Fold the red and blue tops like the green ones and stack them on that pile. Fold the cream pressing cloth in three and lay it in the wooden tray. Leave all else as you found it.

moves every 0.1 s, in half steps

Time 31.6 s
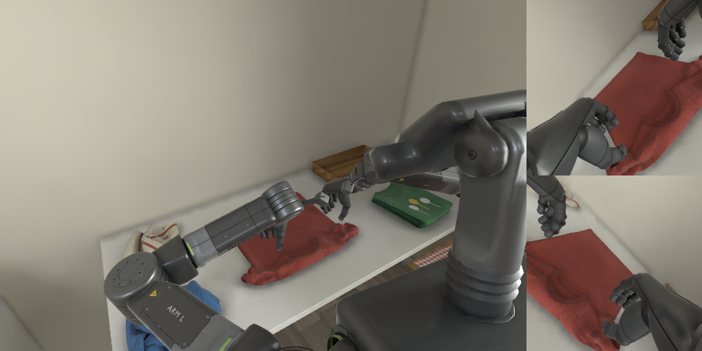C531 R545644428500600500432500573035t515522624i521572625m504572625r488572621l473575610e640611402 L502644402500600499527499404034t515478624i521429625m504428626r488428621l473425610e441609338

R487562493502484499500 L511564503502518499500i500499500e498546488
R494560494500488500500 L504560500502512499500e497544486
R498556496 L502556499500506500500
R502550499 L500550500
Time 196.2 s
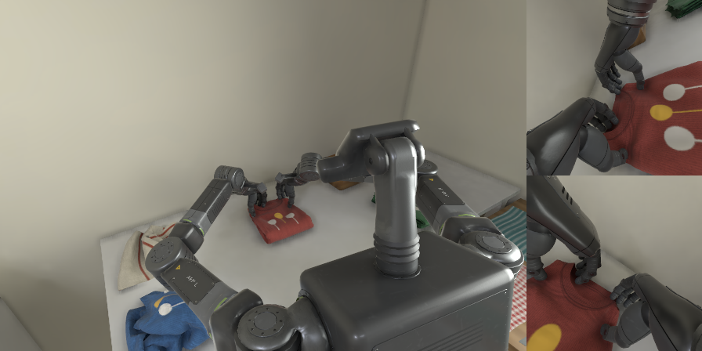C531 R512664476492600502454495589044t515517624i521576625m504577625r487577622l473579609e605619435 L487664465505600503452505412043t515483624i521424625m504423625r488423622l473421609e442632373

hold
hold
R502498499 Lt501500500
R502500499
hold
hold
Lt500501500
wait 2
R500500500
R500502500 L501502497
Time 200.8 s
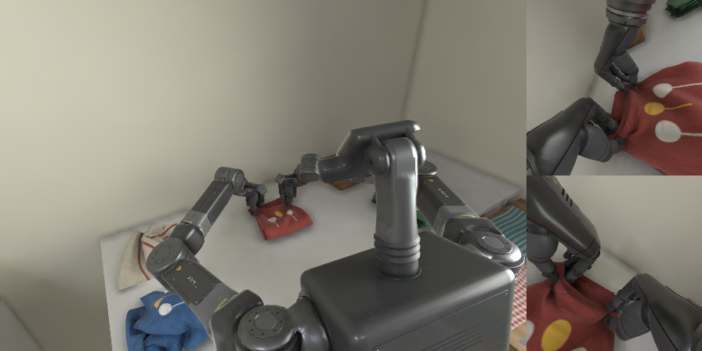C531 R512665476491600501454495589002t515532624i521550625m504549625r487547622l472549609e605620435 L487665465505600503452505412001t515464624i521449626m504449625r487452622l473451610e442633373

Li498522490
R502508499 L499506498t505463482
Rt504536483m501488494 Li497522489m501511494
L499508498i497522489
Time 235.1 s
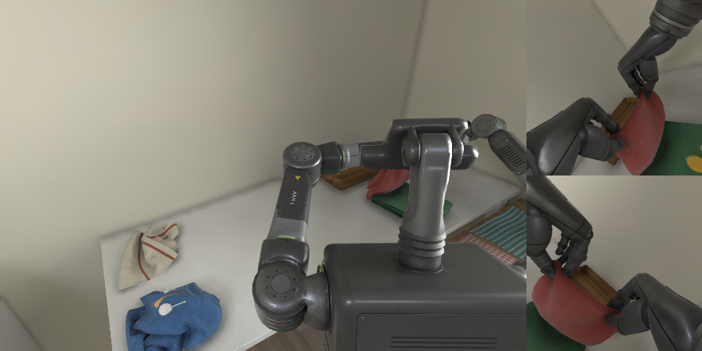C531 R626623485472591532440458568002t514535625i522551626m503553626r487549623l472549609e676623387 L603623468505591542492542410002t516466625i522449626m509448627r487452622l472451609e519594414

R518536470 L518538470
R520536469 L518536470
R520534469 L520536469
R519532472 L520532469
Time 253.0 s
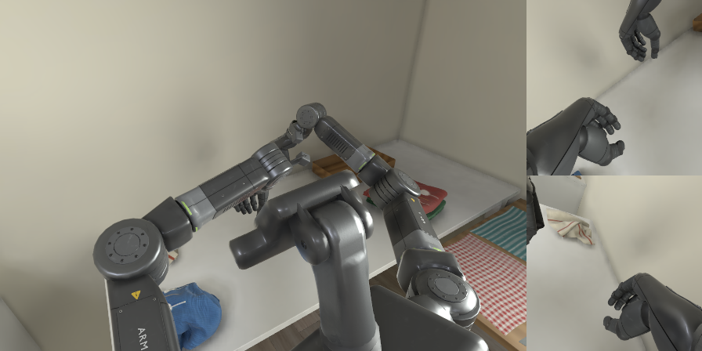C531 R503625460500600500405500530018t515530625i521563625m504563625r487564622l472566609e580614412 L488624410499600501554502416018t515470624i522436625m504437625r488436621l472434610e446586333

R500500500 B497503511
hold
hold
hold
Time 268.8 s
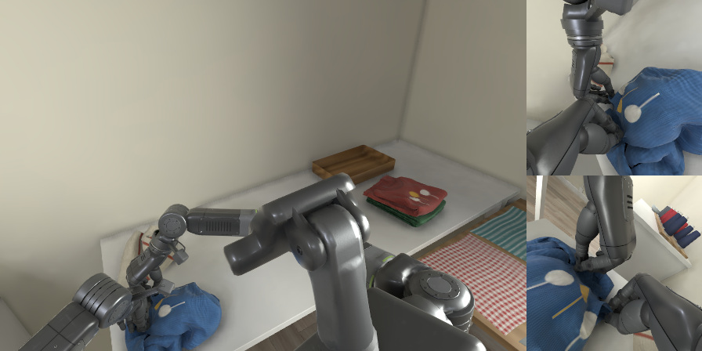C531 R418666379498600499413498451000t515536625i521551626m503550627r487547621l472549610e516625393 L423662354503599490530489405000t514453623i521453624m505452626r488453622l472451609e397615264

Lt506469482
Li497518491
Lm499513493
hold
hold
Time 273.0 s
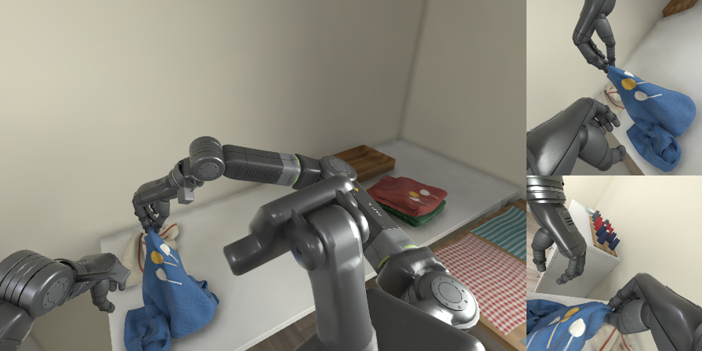C531 R431610383473596501404473501000t514536625i521551626m503550627r487547621l472549610e537599404 L419626347499600508511508401031t514477624i522430626m504430626r488430622l473429609e398606250

R520428503500522521500e529470503 L485486467503508501500t501499500
R519426506501522522500e528468501 L486484466504508500500i499501500
R521422509503520523500e530468500 L486482466507508501500
R522420511506520524500 L484480466509506500500
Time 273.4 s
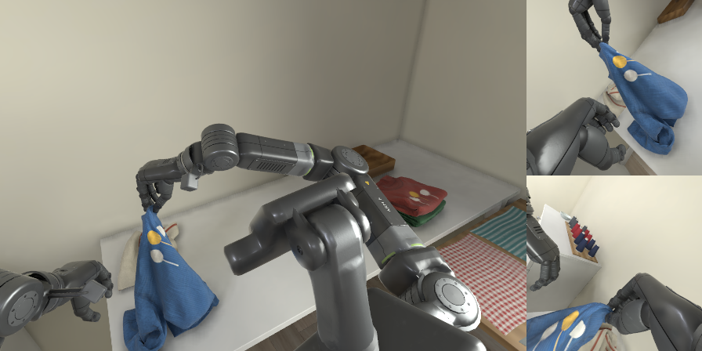C531 R433598384462592506409461513000t514536625i521551626m503550627r487547621l472549610e543593404 L416624342499599511506511401030t514476624i521431626m504430626r488430622l472428609e400608242

R522416511508522527500 L481480465512506501500
R524416510508522527500 L481480465512506501500
R524416514508522527500 L484478466512506501500
R524414514508524527500 L486478469512506501500
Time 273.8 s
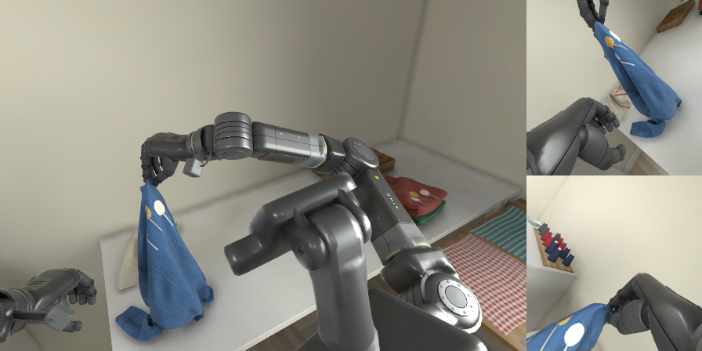C531 R437579387446582519422443524000t514536625i521551626m503551627r487547621l472549610e547587404 L412620334500598520502520402030t514476624i521431626m504430626r488430622l472428609e402610233

R524414514509524529500e516470491 L487480473512504501500
R524414514508522527500e516472491 L491484475512504501500
R524416514508520527500e509470488 L494486481512506501500
R522418515511520524500 L497488486512506501500
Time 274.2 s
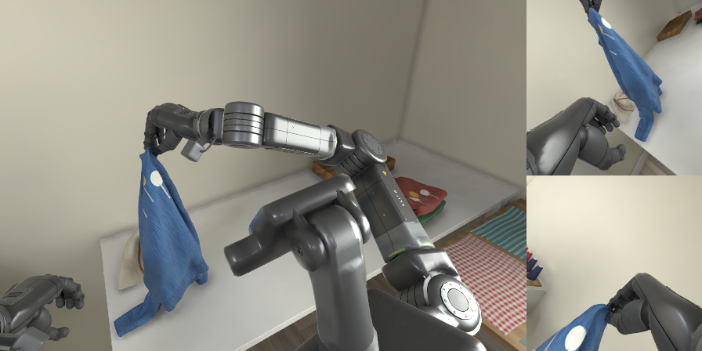C531 R440563391436570532438428531000t514536625i521551626m503551627r487547621l472549610e550582402 L410617330500596527498527404030t514476624i521431626m504430626r488430622l472428609e405612226

R519420515511518521500 L498490488511506499500
R517424514511516517500 L501492488509506500500
R517426514511514517500 L499492489509504500500
R516432512510514515500 L500492491509504500500
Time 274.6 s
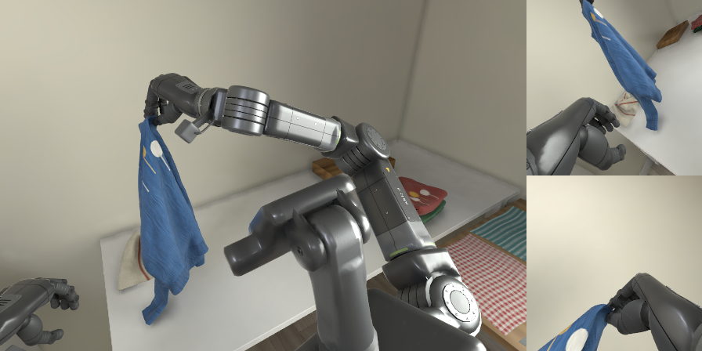C531 R443548394432559544450419531000t514536625i521551626m503551628r487547621l472549610e550577399 L409616329502594534495534406030t514476624i521431626m504430626r488430622l472428609e408613221

R514436513509512516500e500478487 L501494493509504500500
R513440511508512514500 L503494494509504500500
R514444513509512513500 L502496495506504499500
R513448511508510511500 L502496495506504499500
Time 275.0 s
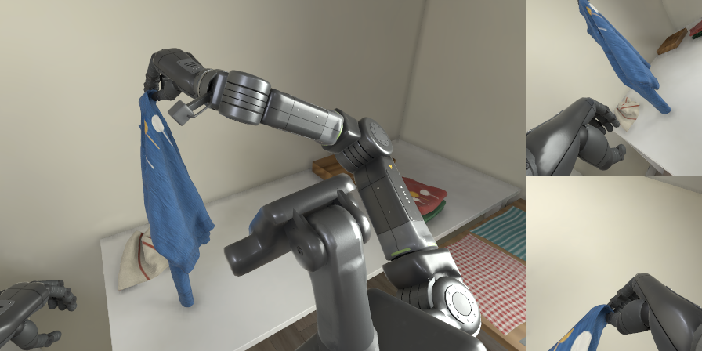C531 R445538396431551552458414530000t514536625i521551626m503551628r487547621l472549610e550573397 L409615328503592538493538408030t514476624i521431626m504430626r488430622l472428609e410614218

R511452512507510512500 L501496497506504499500
R510454510507508512500 L503496496507502501500
R509458509506508511500 L503496496505502502500
R507470505504506507500
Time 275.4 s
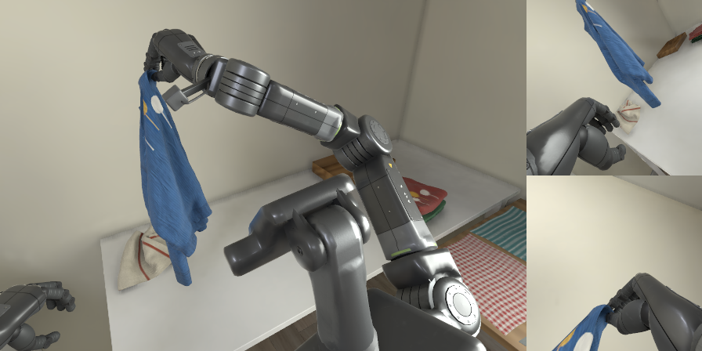C531 R446529399431544558466410528000t513536625i521551626m503551628r487547621l472549610e549571395 L409615327504591542491542410030t514476624i521431626m504430626r488430622l472428609e411615216

hold
hold
L503498501
hold
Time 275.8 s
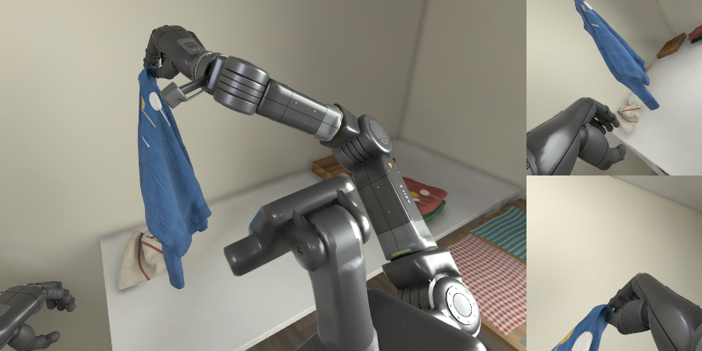C531 R446527399431542559468409528000t513536625i521551626m503551628r487547621l472549610e549570395 L409615327504591542491542410030t514476624i521431626m504430626r488430622l472428609e411615216

hold
hold
hold
R507496501 L504496500
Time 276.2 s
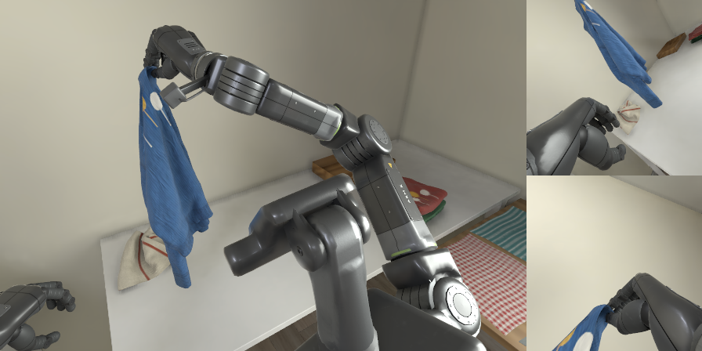C531 R446527399431542559468409528000t513536625i521551626m503551628r487547621l472549610e549570395 L409615327504591542491542410030t514476624i521431626m504430626r488430622l472428609e411615216

hold
hold
hold
hold
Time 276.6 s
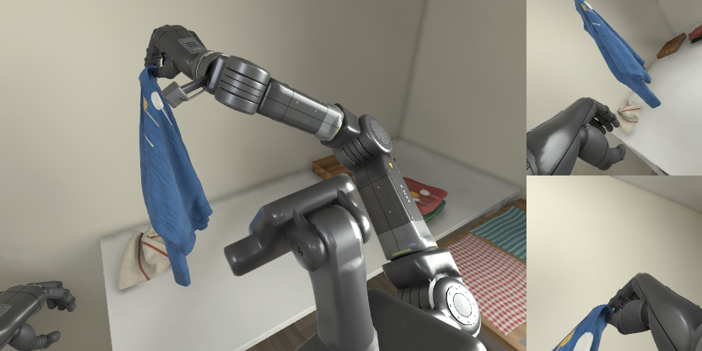C531 R447527399431542559468409528000t513536625i521551626m503551628r487547621l472549610e549570395 L409615327504591542491542410030t514476624i521431626m504430626r488430622l472428609e411615216

hold
hold
hold
hold
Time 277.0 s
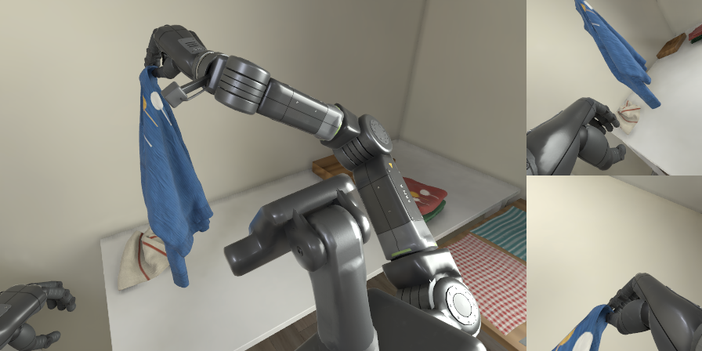C531 R447527399431542559468409528000t513536625i521551626m503551628r487547621l472549610e549570395 L409615327504591542491542410030t514476624i521431626m504430626r488430622l472428609e411615216

hold
hold
hold
hold
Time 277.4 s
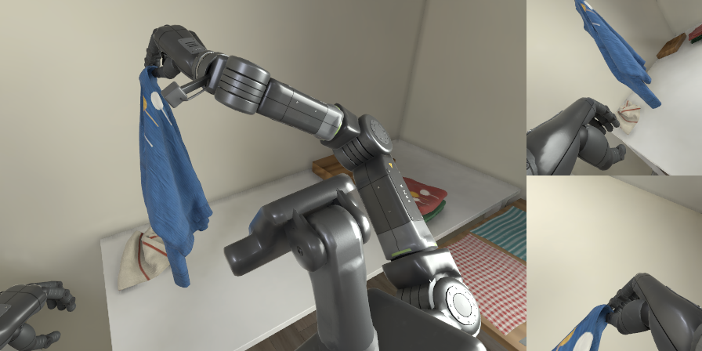C531 R447527399431542559468409528000t513536625i521551626m503551628r487547621l472549610e549570395 L409615327504591542491542410030t514476624i521431626m504430626r488430622l472428609e411615216

hold
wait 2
R504500500500496500500 L499490503500498496500t501505501i500495500m500495500r500495500l500495500
R505500502500492500500 L497482506499496489500t500510501i500490500m500490500r500490500l500490500
R506502503499488498500e514506508 L494476510500496487500
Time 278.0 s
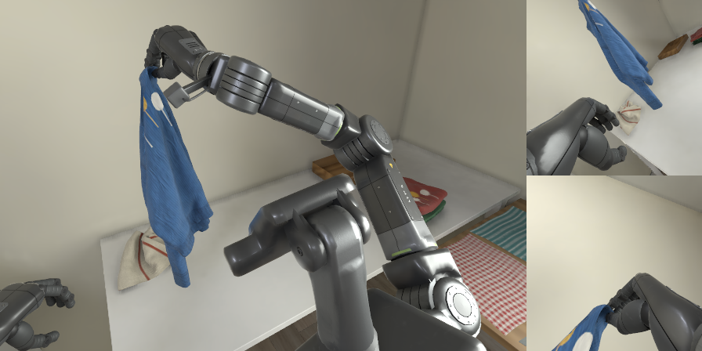C531 R447528399430542558467409527000t513536625i521551626m503551628r487547621l472549610e550571395 L408613328506591542493542410039t515480625i521426626m504426626r488425622l472423610e410614217

R506502503499488498500 L495474512500494487500
R507502501499486498500 L495474512500494487500
R507502501499486498500 L493474513499494485500
R505502502499486498500 L493474513499494485500
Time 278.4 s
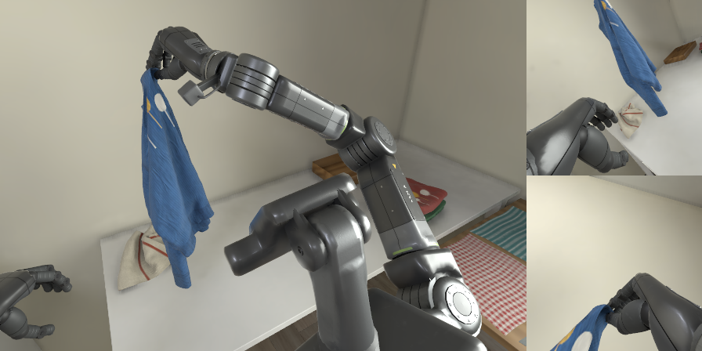C531 R447528400426544551463410524000t514536625i521551626m503551628r487547621l472549610e553573397 L407609330513590542501542409050t514486625i521421626m504420626r488420622l472418609e408613221

R505502502499486498500 L494472515499492485500
R506502503499484498500 L492470515499492482500
R508502502499484498500 L493468517498492480500
R506504503499482498500 L493468520498492480500
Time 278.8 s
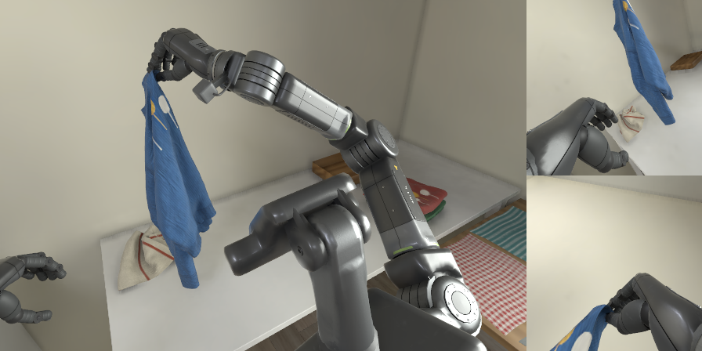C531 R447530400422545543460411521000t514536625i521551626m503551628r487547621l472549610e555575399 L405604333522588542511540409050t514486625i521421626m504420626r488420622l472418609e405612226

R506502503499482498500 L493466520498490480500
R507502505497480499500 L494466522497490479500
R509502504496480497500 L494464522499490478500
R509504504498478496500 L495464523498490476500
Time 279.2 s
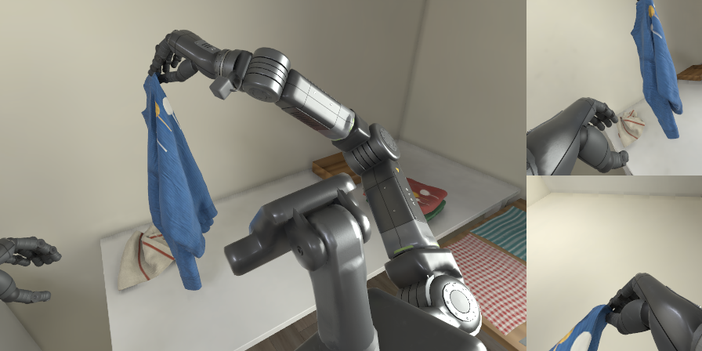C531 R448531401418547532456412517000t514536625i521551626m503551628r487547621l472549610e557578402 L404597338532585542522537410050t514486625i521421626m504420626r488420622l472418609e403610232

R508504502498478496500 L493464524498488476500
R506504503498476496500e511514508 L494464526497488474500e489480531
R507504505498476496500 L494466526497490474500
R507504505499478498500 L495466528499494473500
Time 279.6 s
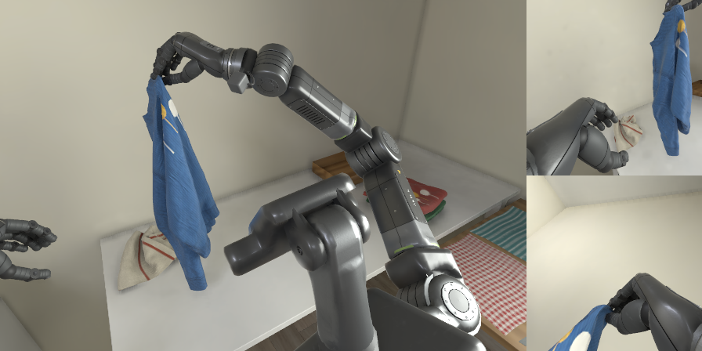C531 R448532401415550518451413510000t514536625i521551626m503551628r487547621l472549610e559581403 L402591343543579544534530411050t514486625i521421626m504420626r488420622l472418609e401607238

R508502502499478498500 L496468530501496472500
R506504503501480497500 L498468530503498471500
R506504503501480497500 L499470532503498471500
R506506503500480496500 L502470533501500472500
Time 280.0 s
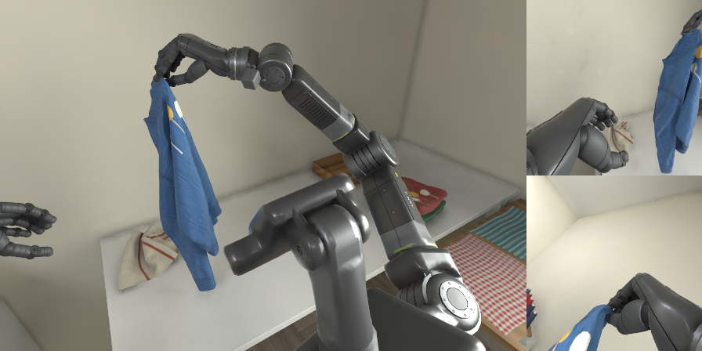C531 R449533401414551507449414503000t514536625i521551626m503551628r487547621l472549610e558584405 L402585349557569545541524412050t514486625i521421626m504420626r488420622l472418609e399605245

R506504503500480496500 L505472534501500472500
R506504503501480497500 L507474535502500474500
R506504503501482497500 L507474535502500474500
R506504503499482498500 L509476534503500476500
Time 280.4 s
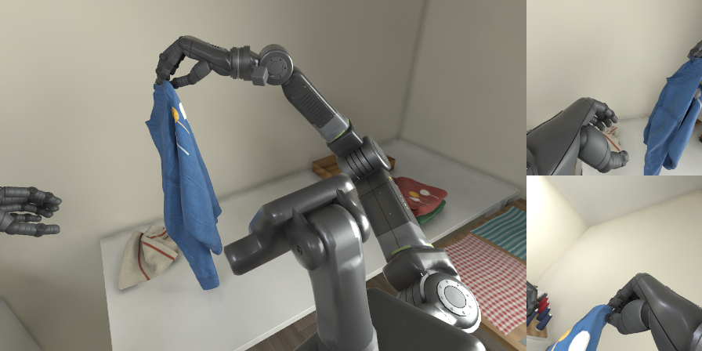C531 R449535402416554496447416496000t514536625i521551626m503551628r487547621l472549610e555588405 L403579356568557545545516412050t514486625i521421626m504420626r488420622l472418609e398604252

R505502502499482498500 L511478533503500476500
R506502503501484497500 L511480533502498478500
R505500502501484497500 L513480532502498478500
R505500502501486497500 L512480530501500481500
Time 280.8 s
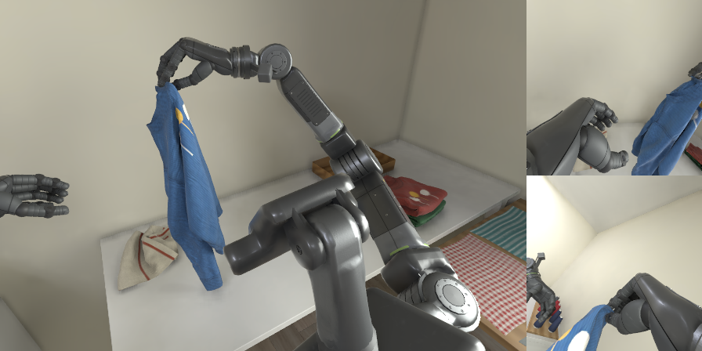C531 R450536402418555486446416490000t514536625i521551626m503551628r487547621l472549610e551590405 L404575362576545546547510412050t514486625i521421626m504420626r488420622l472418609e398603257

R505502502499486498500 L513484527501500481500
R504502500499488498500 L513484527502500483500
R505502502499488498500e489496497 L512486526502500483500
R505500502501488497500 L511486524500500484500
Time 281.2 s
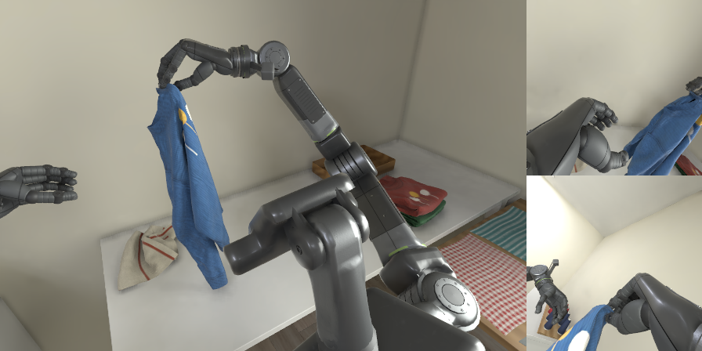C531 R450537402420556480446417486000t514536625i521551626m503551628r487547621l472549610e548590405 L406573367581536547548506412050t514486625i521421626m504420626r488420622l472418609e398603262

R505500502501490497500 L512488523501500486500e501494515
R504500500501490497500 L512488523501498486500e501496515
R504500500500490500500 L511490521501500486500e501498515
L509490513e501500518
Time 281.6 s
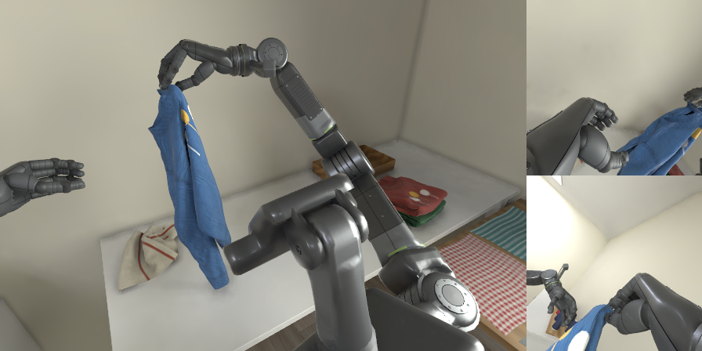C531 R451537402422557474446418481000t514536625i521551626m503551628r487547621l472549610e546589404 L408570372584527547548501413050t514486625i521421626m504420626r488420622l472418609e398602265

hold
hold
hold
L502498499
hold
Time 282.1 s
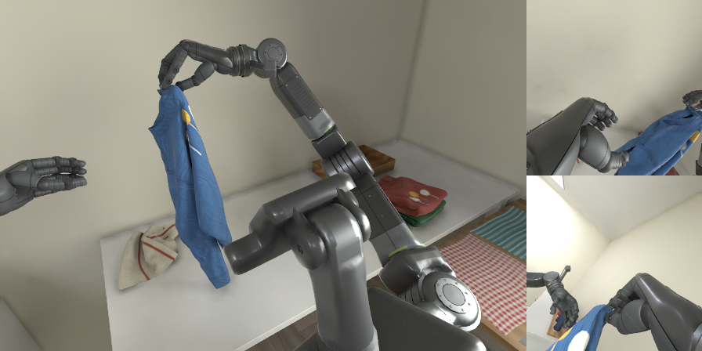C531 R451537402422557473446418481000t514536625i521551626m503551628r487547621l472549610e546589404 L408570373585525547548500412050t514486625i521421626m504420626r488420622l472418609e398602266

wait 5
L504498498
R503498496 L503498494500498500500 B502500499
R503498489 L504496486 B504500498
R501498486499498498500 L504498482 B506499496
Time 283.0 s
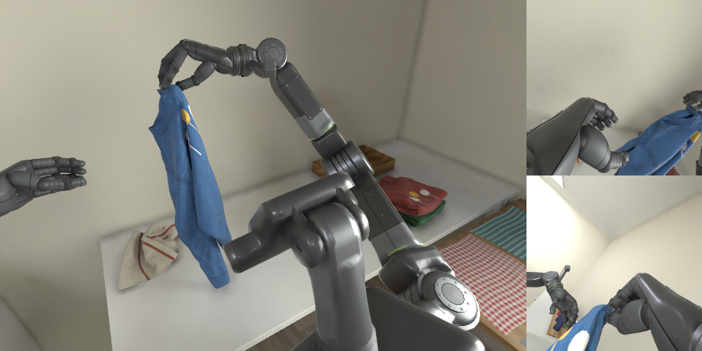C531 R450537402422557473446418481000t514536625i521551626m503551628r487547621l472549610e546590405 L408570373585525547549500413050t514486625i521421626m504420626r488420622l472418609e397602266

R501498481 L504498478500498500500 B507499495
R503496476500496500500 L506498474 B509499494
R504498470 L506496465500496500500 B510499493
R502498467500496500500 L506496460 B512499492
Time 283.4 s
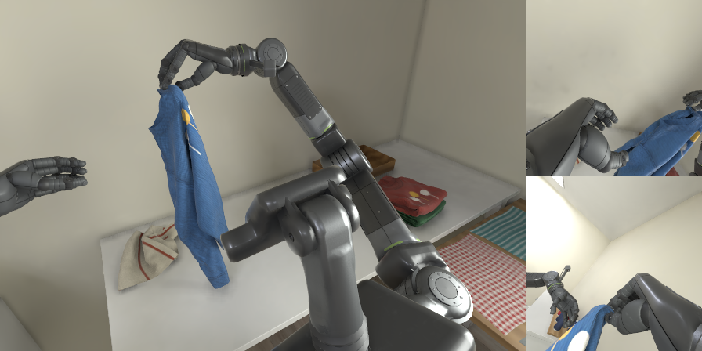C531 R450538403423557473446418481000t514536625i521551626m503551628r487547621l472549610e546590408 L408570373585525547549500413050t514486625i521421626m504420626r488420622l472418609e395603266

R503498464500496500500 L507496458500496500500 B513499492
R503496460500496500500 L507496455501496502500 B514499491
R503498460500496500500 L506498453500496500500 B515499490
R505496459500496500500 L508496448500496500500 B516499489
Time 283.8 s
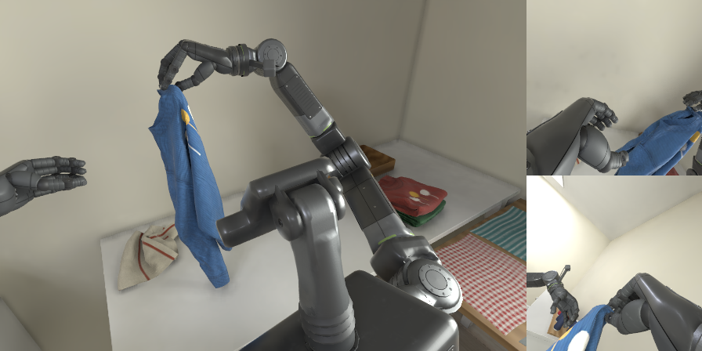C531 R450537402423558473446418481000t514536625i521551626m503551628r487547621l472549610e547590413 L408570373584525547549500413050t514486625i521421626m504420626r488420622l472418609e392605266

R504498457500494500500 L508498448500496500500 B516498489
R501498456500494500500 L508498448500496500500 B516498489
R505496454498494501500 L508496448500496500500 B517499489
R503496455498496501500 L507496446500496500500 B517499490
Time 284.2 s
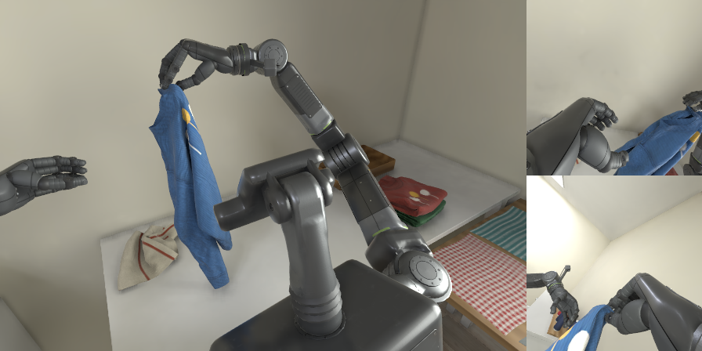C531 R451537403423557473446418481000t514536625i521551626m503551628r487547621l472549610e547591418 L408570373585525547549500413050t514486625i521421626m504420626r488420622l472418609e389607267

R501500456500496500500 L506498449499496503500 B516499490
R502498458500494500500 L507498451499496503500 B515498490
R506496460 L509496454500496500500 B514499490
R505496463500496500500e504494498 L507496455500496500500 B513499491
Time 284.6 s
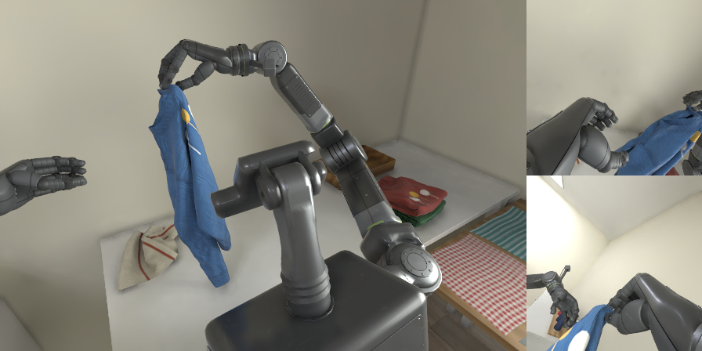C531 R451537403423557473446418481000t514536625i521551626m503551628r487547621l472549610e548591424 L408570373584525547549500413050t514486625i521421626m504420626r488420622l472418609e387609269

R502498465500496500500 L506498460 B512499492
R502496470 L505498463500498500500 B511499493
R503498476500496500500 L507498471500498500500 B509499494
R505498479 L505496475 B508499495
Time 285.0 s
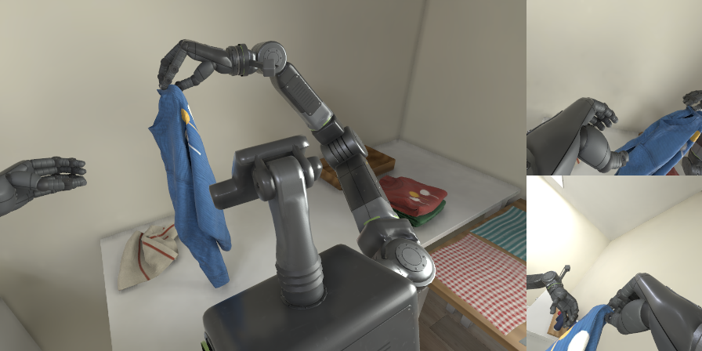C531 R450537403423558473446418481000t514536625i521551626m503551628r487547621l472549610e549590427 L408570373584525547549500413050t514486625i521421626m504420626r488420622l472418609e386610269

R506498481 L505496479 B506499496
R504498486 L504496486500498500500 B504500497
L504498491
hold
